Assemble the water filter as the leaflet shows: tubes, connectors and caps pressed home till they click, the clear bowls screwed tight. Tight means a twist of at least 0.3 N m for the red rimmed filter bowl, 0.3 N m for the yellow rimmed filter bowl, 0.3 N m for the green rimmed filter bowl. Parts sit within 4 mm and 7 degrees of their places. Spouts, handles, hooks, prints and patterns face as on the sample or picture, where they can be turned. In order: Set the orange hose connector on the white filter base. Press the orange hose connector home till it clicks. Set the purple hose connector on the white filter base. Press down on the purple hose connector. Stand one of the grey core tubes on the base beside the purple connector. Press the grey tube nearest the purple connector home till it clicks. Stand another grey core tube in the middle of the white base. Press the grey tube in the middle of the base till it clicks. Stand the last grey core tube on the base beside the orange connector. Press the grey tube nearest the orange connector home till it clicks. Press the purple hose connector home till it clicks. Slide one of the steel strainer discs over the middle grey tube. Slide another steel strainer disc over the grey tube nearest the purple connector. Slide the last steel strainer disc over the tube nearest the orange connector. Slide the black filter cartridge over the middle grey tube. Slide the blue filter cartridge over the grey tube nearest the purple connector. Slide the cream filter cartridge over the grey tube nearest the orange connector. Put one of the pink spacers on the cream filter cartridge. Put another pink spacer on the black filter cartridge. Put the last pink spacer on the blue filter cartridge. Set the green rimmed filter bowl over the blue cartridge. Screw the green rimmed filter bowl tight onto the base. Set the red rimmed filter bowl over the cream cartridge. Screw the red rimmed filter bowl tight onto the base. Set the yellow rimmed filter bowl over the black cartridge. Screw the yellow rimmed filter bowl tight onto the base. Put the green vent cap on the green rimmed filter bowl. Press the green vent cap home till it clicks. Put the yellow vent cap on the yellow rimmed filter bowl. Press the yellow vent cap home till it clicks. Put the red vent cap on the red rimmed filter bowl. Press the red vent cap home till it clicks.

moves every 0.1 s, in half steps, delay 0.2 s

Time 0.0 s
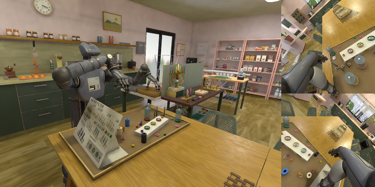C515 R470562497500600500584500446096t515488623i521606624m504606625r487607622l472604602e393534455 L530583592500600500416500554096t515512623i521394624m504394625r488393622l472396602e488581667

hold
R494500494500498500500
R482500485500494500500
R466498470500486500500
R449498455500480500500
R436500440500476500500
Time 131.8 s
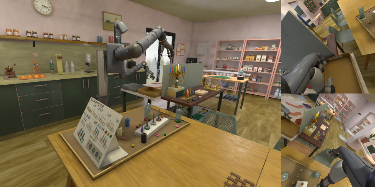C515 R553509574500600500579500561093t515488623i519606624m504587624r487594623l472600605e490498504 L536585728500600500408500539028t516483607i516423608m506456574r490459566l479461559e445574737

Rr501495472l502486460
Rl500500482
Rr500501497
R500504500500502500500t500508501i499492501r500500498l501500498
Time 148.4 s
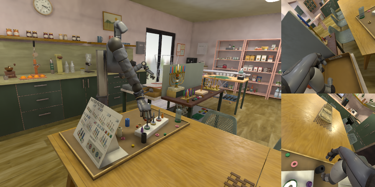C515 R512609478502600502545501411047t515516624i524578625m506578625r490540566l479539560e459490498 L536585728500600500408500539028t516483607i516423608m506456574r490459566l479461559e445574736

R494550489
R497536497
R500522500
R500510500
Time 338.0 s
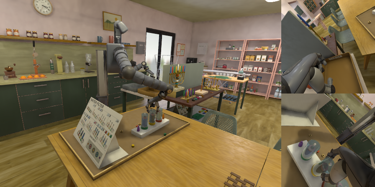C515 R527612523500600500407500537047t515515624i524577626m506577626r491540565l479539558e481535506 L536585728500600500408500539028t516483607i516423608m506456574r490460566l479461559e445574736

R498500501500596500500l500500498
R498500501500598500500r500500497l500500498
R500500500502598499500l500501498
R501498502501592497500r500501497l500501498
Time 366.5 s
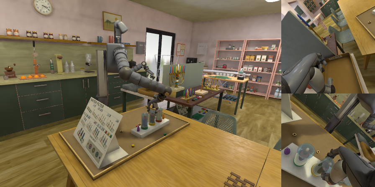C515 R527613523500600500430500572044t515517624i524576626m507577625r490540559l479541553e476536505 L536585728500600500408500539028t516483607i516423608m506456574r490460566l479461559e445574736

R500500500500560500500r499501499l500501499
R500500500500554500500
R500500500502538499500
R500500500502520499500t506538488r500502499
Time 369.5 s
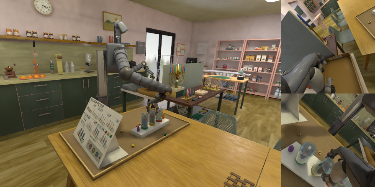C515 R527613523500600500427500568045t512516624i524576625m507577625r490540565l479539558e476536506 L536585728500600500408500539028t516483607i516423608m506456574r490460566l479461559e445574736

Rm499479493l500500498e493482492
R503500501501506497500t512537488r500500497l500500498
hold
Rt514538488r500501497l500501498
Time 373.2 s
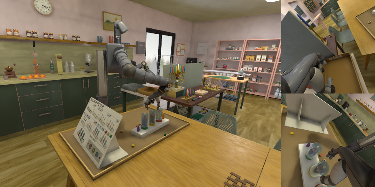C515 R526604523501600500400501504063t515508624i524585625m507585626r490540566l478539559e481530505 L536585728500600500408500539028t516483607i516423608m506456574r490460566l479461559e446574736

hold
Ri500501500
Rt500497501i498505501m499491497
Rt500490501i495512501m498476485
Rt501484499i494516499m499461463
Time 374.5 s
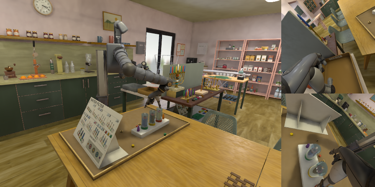C515 R526601523500600500400500504072t515488623i516605624m506544575r490540566l478539559e481529504 L536585728500600500408500539028t516483607i516423608m506456574r490460566l479461559e446574736

R502464499500508500500t500513500i500487500
R503466497500514500500t500512500i500487500
R507480491500522500500t500513500i500488500
R510494488500530500500t500513500i500488500
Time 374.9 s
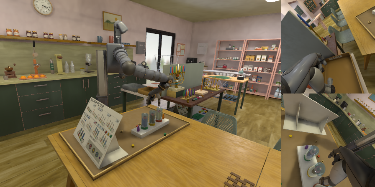C515 R527595523500600500400500508046t515504624i515585625m506544574r490540566l478539559e481527504 L536585728500600500408500539028t516483607i516423608m506456574r490460566l479461559e446574736

R512504487500536500500t500511500i500495500
R512508485500538500500t500510500i500495500
R512510485500536500500t500499500
R512508487500536500500t501509498i502486497m500500498r500500499l501500499
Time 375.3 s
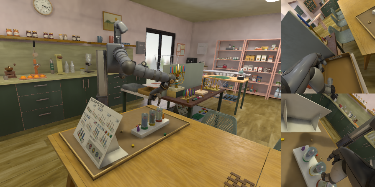C515 R529594520500600500405500530025t515518624i515573625m506544574r490540566l478539559e481526503 L536585728500600500408500539028t516483607i516423608m506456574r490460566l479461559e446574736

R512508487502536499500t500503500i500497500m500500501r500500501l501500500
R513508484500536500500m500500501
R512508485500536500500t500505500i500496500m500500501r500501500
R512508487499538498500t500500501i500502500r500501500
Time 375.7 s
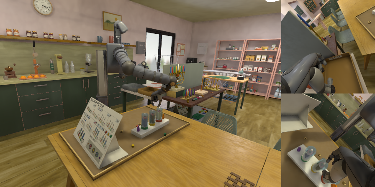C515 R532596517500600500416500555015t515524624i516566625m506543574r490540566l479539559e481527503 L536585728500600500408500539028t516483607i516423608m506456574r490460566l479461559e446574736

R512508485499538498500
R512506485500536500500t500498500
R512506487500536500500r500499500
R512508487500536500500i499500500
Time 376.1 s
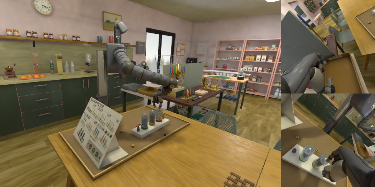C515 R534598514500600500435500576016t515525625i516568625m506543574r490541566l479539559e480527503 L536585728500600500408500539028t516483607i516423608m506456574r490460566l479461559e446574736

R512508485500536500500
R512508485500536500500
R512508487499538498500
R512508487499538498500
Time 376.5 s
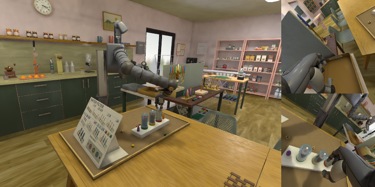C515 R537599511500600500457500590017t515525624i515569625m506543574r490540566l479539559e479527503 L536585728500600500408500539028t516483607i516423608m506456574r490460566l479461559e446574736

R512508487500536500500
R512508487500536500500
R512508487500536500500
R513506484500536500500
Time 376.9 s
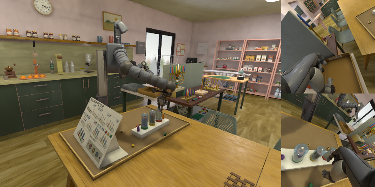C515 R539601509500600500481500598017t515525624i515569625m506543574r490540566l479539559e477526502 L536585728500600500408500539028t516483607i516423608m506456574r490460566l479461559e446574736

R513506484499536498500e494486494
R512508485499536498500e491480493
R512508487499538498500
R510508488500538500500
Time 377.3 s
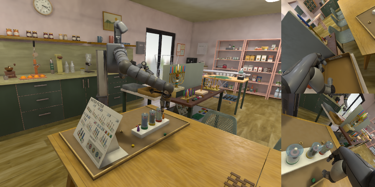C515 R543603505500600500511500599017t515525624i515569625m506543574r490540566l479539559e476525502 L536585728500600500408500539028t516483607i516423608m506456574r490460566l479461559e446574736

R512508487500536500500
R512508487502536499500
R512508487499536498500
R512512487499536498500
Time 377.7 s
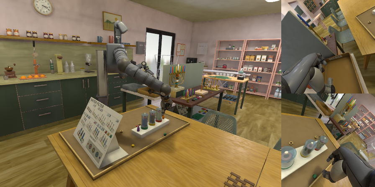C515 R545605502500600500538500593017t515525624i515569625m506543574r490540566l479539559e473522500 L536585728500600500408500539028t516483607i516423608m506456574r490460566l479461559e446574736

R510520488500532500500
R510528488500528500500
R509540490500526500500
R508552493500522500500
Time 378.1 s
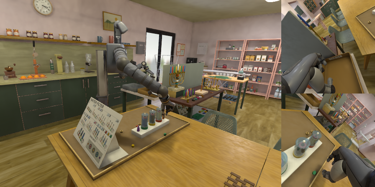C515 R548608499500600500560500580017t515525624i515569625m506543574r490540566l479539559e472520500 L536585728500600500408500539028t516483607i516423608m506456574r490460566l479461559e446574736

R506560494499518498500
R505566496499514498500
R503570497500508500500
R502566499500504500500
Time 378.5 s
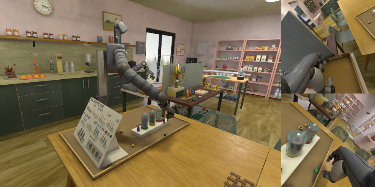C515 R549619498500600500571500570017t515525624i515569625m506543574r490540566l479539559e472528502 L536585728500600500408500539028t516483607i516423608m506456574r490460566l479461559e446574736

R500554500498502501500
R500540500498502501500
R500524500
R500512500
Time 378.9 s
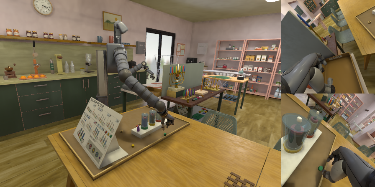C515 R549632498500600500574500568017t515525624i515569625m506543574r490540566l479539559e475540507 L536585728500600500408500539028t516483607i516423608m506456574r490460566l479461559e446574736

hold
hold
R500500500
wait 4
R500508500
R500518500
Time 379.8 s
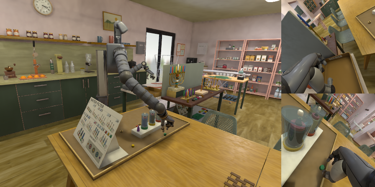C515 R549635498500600500574500568017t515525624i515569625m506543574r490540566l479539559e476544509 L536585728500600500408500539028t516483607i516423608m506456574r490460566l479461559e446574736

R501528502
R501530502
R500526500500502500500
R500518500t500503500i500497500
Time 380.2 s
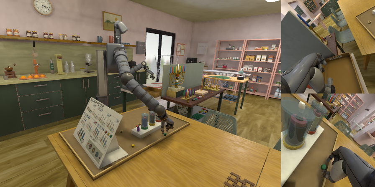C515 R550638498500600500574500568017t515525624i515569625m506543574r490540566l479539559e478546511 L536585728500600500408500539028t516483607i516423608m506456574r490460566l479461559e446574736

R500512500t500504500i500496500
R500506500
Rt500504500i500496500
Rt500503500i500496500
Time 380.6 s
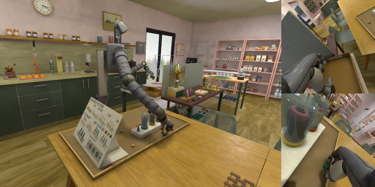C515 R550643498500600500574500567013t515527624i515566625m506543574r490540566l479539559e480550514 L536585728500600500408500539028t516483607i516423608m506456574r490460566l479461559e446574736

Rt500503500i500496500
Rt499503500i500496500
Rt499503500i500495500
Rt500501499i500498499
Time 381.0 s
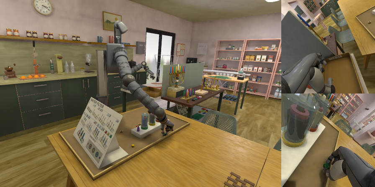C515 R550643498500600500574500567008t515531624i515563625m506543574r490540566l479539559e480550514 L536585728500600500408500539028t516483607i516423608m506456574r490460566l479461559e446574736

R500498500t501506498i501494498m500500498r500501498l500500499
R500488500t501508497i501493497m500500497r500500497l500500497
R500472500t501508498e486474480
R499452498m500500497r500500497e478456468
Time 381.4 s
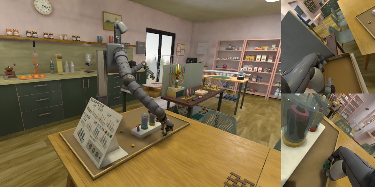C515 R550643498500600500574500567006t515531624i516561625m506544573r490540565l479539559e480550514 L536585728500600500408500539028t516483607i516423608m506456574r490460566l479461559e446574736

R497436499m500500497r500500497l501501498e470444460
R496420499501498497500m500500497r500500497l501501498e467430457
R490410502
R481410505500494500500m500500497r500500497l500500498
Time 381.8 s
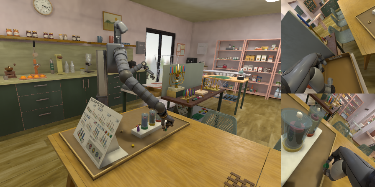C515 R549634497500600500574500567006t515532624i516561625m506544570r490540562l479540556e476542508 L536585728500600500408500539028t516483607i516423608m506456574r490460566l479461559e445574736

R472420510501492502500
R475446507500492500500
R482472504502494499500m500500497r499501498l500501498
R487486505502496499500
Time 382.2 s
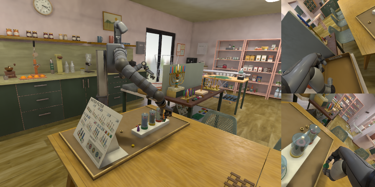C515 R546615498500600499572500570006t515532624i516561625m506544567r491540559l479540553e470522500 L536585728500600500408500539028t516483607i516423608m506456574r490460566l479461559e446574736

R486486503501496502500
R484486504501496502500m500501498r500501499l500501499
R488486507500494500500
R488486509500494500500e506472500 Le499500498
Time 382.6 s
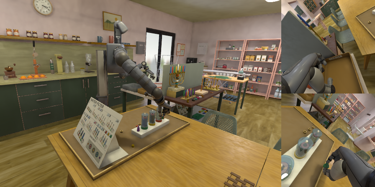C515 R542611499500600500569500572006t515532624i516561625m506544564r490541557l479541552e471512498 L536585728500600500408500539028t516483607i516423608m506456574r490460566l479461559e446574736

R484486504500496500500r500502499e497476499 Le501500497
R483484500500496500500e490480497
R477488502500494500500e486484497
R476490504500494500500e486486497
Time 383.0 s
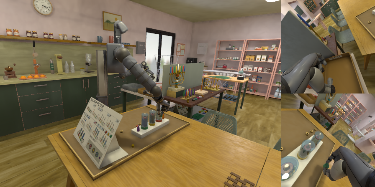C515 R539607501501600500566500575006t515532624i516561625m506545562r490542556l478542551e472506498 L536585728500600500408500539028t516483607i516423608m506456574r490460566l479461559e446574736

R477492506501494502500e487486498
R479490506501494502500e487486498
R479490506500494500500e485484499
R479490506500494500500e487488498
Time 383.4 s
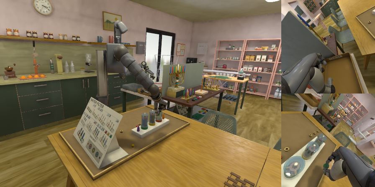C515 R534605501500600500563500578006t515532624i516561625m506545562r490543556l478542551e469502498 L536585728500600500408500539028t516483607i516423608m506456574r490460566l479461559e446574736

R478490504500494500500
R459482511500488500500
R430474519501480502500e460458502
R419472523500476500500e452460503
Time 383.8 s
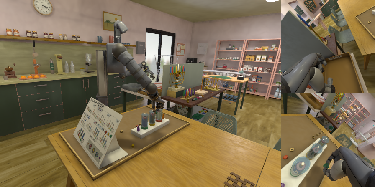C515 R530603502501600500560500580006t515532624i516561625m506545562r490543556l478542551e466499498 L536585728500600500408500539028t516483607i516423608m506456574r490460566l479461559e446575736

R427478520500478500500e450472503
R445494514501484502500e467490502
R470510507501490502500e489504500
R490518502t502507498e499512498
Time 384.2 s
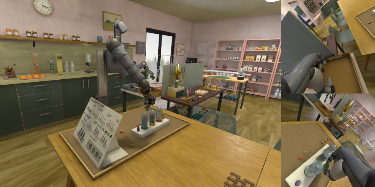C515 R514597507501600499546500589006t515532624i516561625m506545562r490543556l478542551e457491498 L535585728500600500408500539028t516483607i516423608m506456574r490460566l479461559e446574736

R498516501e499514498
R500508500
R498504501
hold
